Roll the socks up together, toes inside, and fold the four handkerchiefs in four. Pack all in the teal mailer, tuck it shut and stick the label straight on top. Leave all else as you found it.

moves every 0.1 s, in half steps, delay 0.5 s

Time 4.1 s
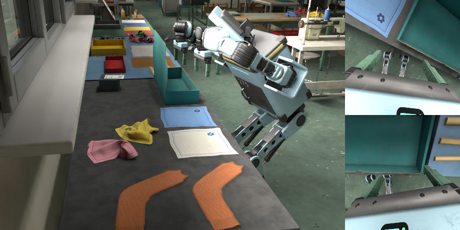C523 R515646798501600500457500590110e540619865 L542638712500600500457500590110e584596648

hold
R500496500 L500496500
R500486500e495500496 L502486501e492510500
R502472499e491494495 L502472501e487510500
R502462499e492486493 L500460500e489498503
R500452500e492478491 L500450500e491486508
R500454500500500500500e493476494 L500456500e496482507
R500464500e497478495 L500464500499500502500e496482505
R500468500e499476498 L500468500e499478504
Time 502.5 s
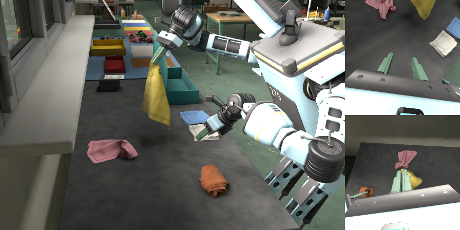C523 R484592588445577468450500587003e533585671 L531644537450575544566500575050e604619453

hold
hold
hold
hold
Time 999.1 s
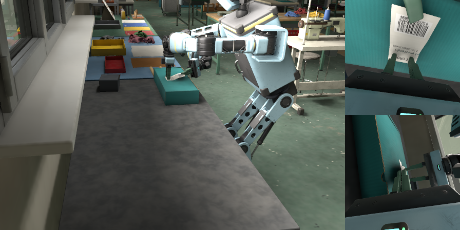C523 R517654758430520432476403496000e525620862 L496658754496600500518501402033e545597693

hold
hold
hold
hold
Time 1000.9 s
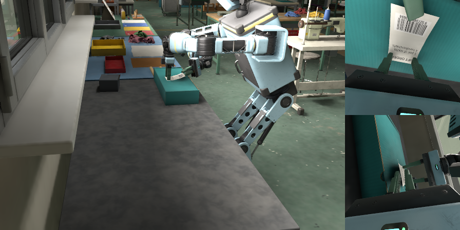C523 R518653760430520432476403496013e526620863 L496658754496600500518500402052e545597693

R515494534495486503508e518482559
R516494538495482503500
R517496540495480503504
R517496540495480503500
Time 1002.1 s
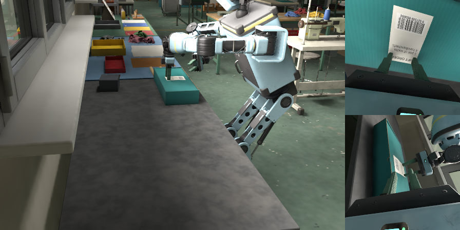C523 R528649780450513415479402497035e541613894 L496658754496600500518500402052e545597693

R500498523
hold
hold
hold
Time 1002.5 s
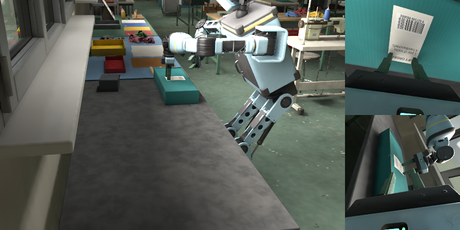C523 R530646792463510408480402497040e561608911 L496658754496600500518500402052e545597693

hold
hold
L502494499
L508488500
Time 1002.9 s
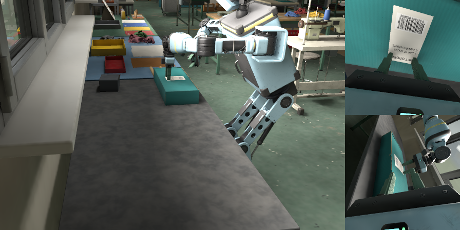C523 R530645795467510406480402497040e565607913 L496658754496600500518500402052e545597693

L524490505500500500500
L536500506
L526506503
L510512501
R500500500
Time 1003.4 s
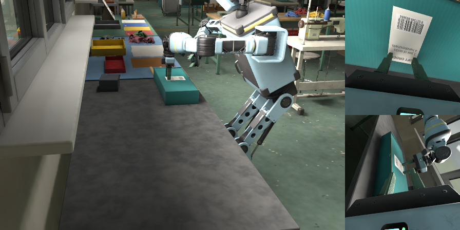C523 R530646794467510406480402497040e565607913 L496657753496600499518500402052e545597693

hold
hold
hold
L499504502
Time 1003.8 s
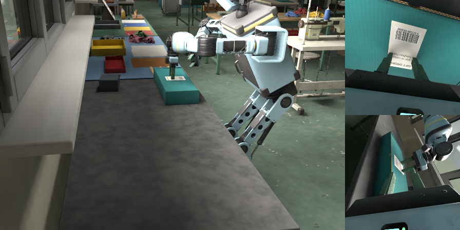C523 R530645794467510406480402497040e565607913 L502658754496600499518500402052e545597690

L499508502
L500510500
hold
hold
L500510500500500500489
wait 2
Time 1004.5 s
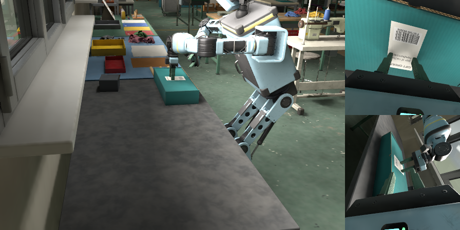C523 R530645794467510406480402497040e565607913 L502658754496600499518500402051e545597691

hold
L500508500500500500487
hold
hold
hold
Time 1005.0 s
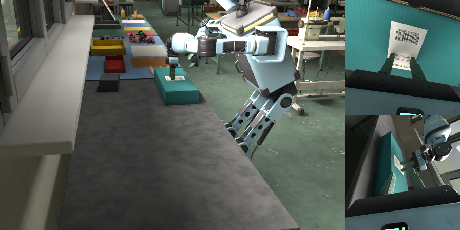C523 R530645794467510406480402497040e565607913 L502658754496600499518500402041e545598691

L500508500500500500489
hold
hold
L500510500
L500508500500500500489
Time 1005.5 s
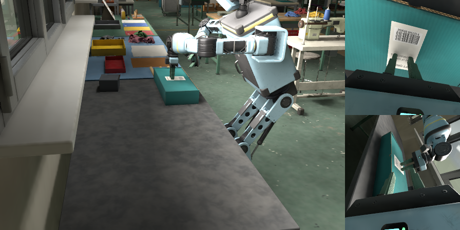C523 R530645794467510406480402497040e565607913 L502658754496600499518500402029e545598691

hold
hold
hold
hold
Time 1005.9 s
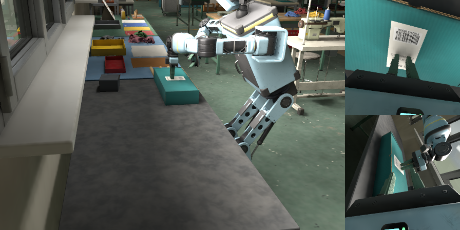C523 R530645794467510406480402497040e565607913 L502658754496600499518500402019e545598691

hold
L502494501
L506488500
L518490503500500500500
L530498505
L522506504
L508512502
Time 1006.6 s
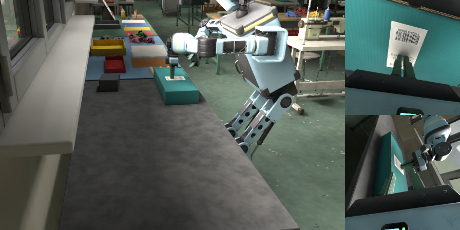C523 R530645794467510406480402497040e565607913 L502658754496600499518500402007e545598691

hold
hold
hold
L500502500
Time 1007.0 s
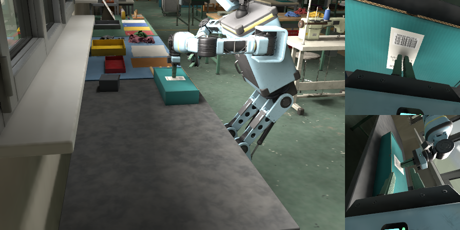C523 R530645794467510406480402497040e565607913 L505657755497600499518500402006e546597689

L500506500
L500510500
hold
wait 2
L500510500498500499512
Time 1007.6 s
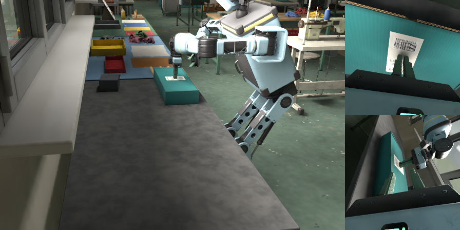C523 R530645794467510406480402497040e565607913 L506659755497600499518500402006e546598689

hold
L500508500500500500500
hold
L500508500500500500511
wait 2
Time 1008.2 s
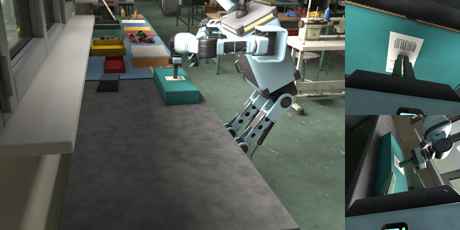C523 R530645794467510406480402497040e565607913 L506659755497600499518499402016e546598689

hold
L502510501500500500512
hold
L499508502
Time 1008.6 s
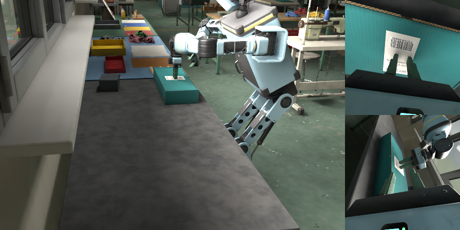C523 R530645794467510406480402497040e565607913 L506659755497600499518500402028e546598689

hold
L499508502498500499512
hold
L501510502
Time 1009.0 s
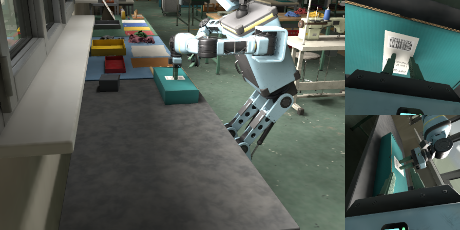C523 R530645794467510406480402497040e565607913 L506659755496600500518500402040e546598689

hold
hold
hold
L503492503
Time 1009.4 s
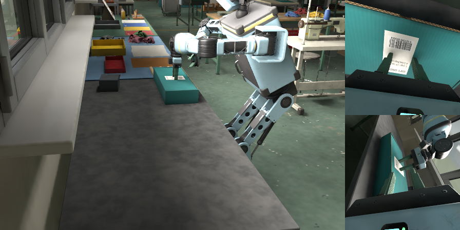C523 R530645794467510406480402497040e565607913 L506658755497600499518500402051e546598689

L509486505501500498500
L521488506
L532498505
L522506502
L506512500
L500510500
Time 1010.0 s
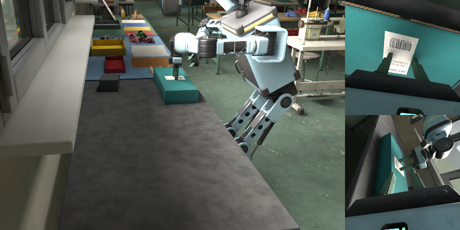C523 R530645794467510406480402497040e565607913 L507657756497600499518500402052e546598689

hold
hold
hold
L500504500
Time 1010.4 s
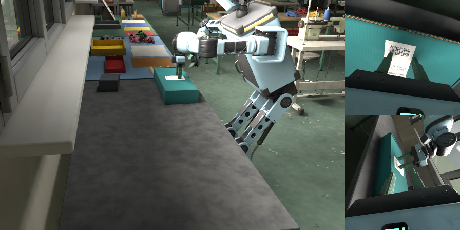C523 R530645794467510406480402497040e565607913 L512658756497600499518500402052e546597688

L500508500
L500510500
L500510500
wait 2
L500510500500500500489
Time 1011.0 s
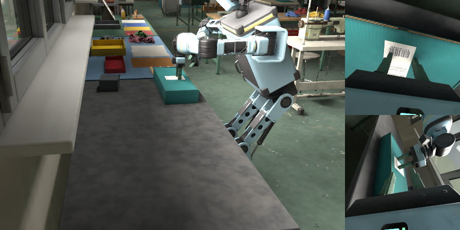C523 R530645794467510406480402497040e565607913 L512659756497600499518500402052e546598688

hold
L500508500
hold
L500508500500500500487
hold
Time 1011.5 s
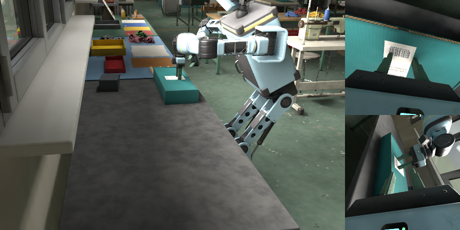C523 R530645794467510406480402497040e565607913 L512659756497600500518500402052e546598688

L501510498
hold
L501508498500500500488
hold
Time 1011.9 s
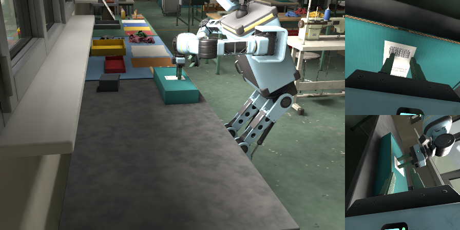C523 R530645794467510406480402497040e565607913 L511659757497600500518500402030e546598688

hold
hold
L500508500500500500489
hold
hold
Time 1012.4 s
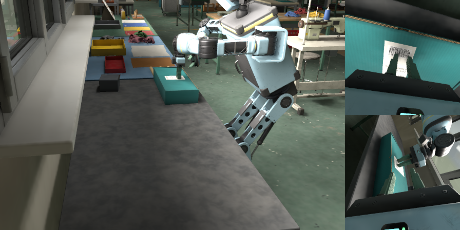C523 R530645794467510406480402497040e565607913 L512659756497600500518500402019e546598688

hold
hold
hold
L502492501
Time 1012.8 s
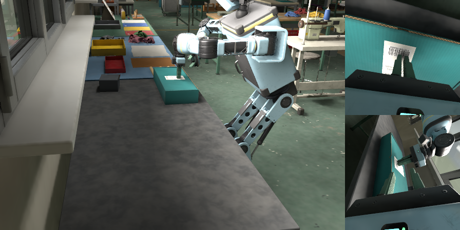C523 R530645794467510406480402497040e565607913 L512659756497600500518500402006e546598688

L506484502
L518486503
L530498505
L522506504
L508510502
L500508500
L500504500
